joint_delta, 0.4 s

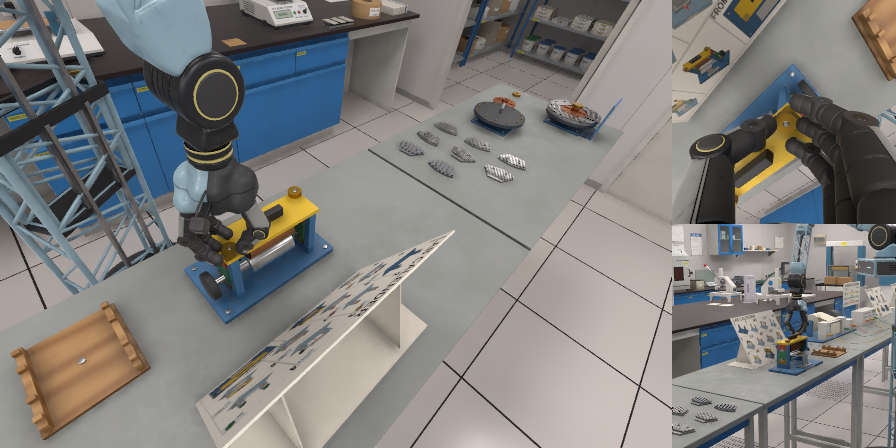R joints 48 60 21 124 83 -19 50, 484 -231 182, 0 -1 -100, -98 -18 0, 22, tips 0 -21 175, 30 15 176, 0 25 180, -30 13 176. Torso joints 882. Camera 700 -562 626, -8 70 -71, 97 20 9

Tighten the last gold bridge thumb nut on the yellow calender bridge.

R541518542495510460874486t500502499i500500500m500497499r500499500
